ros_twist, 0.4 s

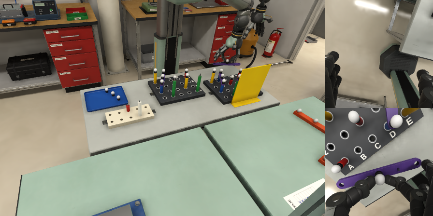R 497 36 976, -5 -3 -100, -68 -73 6, 11, tips 0 -14 143, 23 77 145, 0 15 145, -23 78 145. L 414 319 1053, 0 0 -100, 0 -100 0, 126, tips 0 76 145, 23 -74 147, 0 -74 147, -23 -74 147. Base. Camera 1234 -916 1540, -63 42 -65, 52 85 4

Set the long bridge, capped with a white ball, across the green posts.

right_twist: {linear: {x: 0.011, y: -0.086, z: 0.032}, angular: {x: -0.01, y: 0.00, z: -0.70}}
right_gripper: {position: 0.000}
right_thumb: {thumb_x: 0.000, thumb_y: 0.000, thumb_z: 0.000}
right_index: {index_x: 0.000, index_y: 0.000, index_z: 0.000}
right_middle: {middle_x: 0.000, middle_y: 0.000, middle_z: 0.003}
right_ring: {ring_x: 0.000, ring_y: 0.000, ring_z: 0.000}
left_twist: {linear: {x: 0.000, y: 0.000, z: 0.000}, angular: {x: 0.00, y: 0.00, z: 0.00}}
left_gripper: {position: 0.126}
left_thumb: {thumb_x: 0.000, thumb_y: 0.000, thumb_z: 0.000}
left_index: {index_x: 0.000, index_y: 0.000, index_z: 0.000}
left_middle: {middle_x: 0.000, middle_y: 0.000, middle_z: 0.000}
left_ring: {ring_x: 0.000, ring_y: 0.000, ring_z: 0.000}
cmd_vel: {linear: {x: 0.000, y: 0.000}, angular: {z: 0.000}}
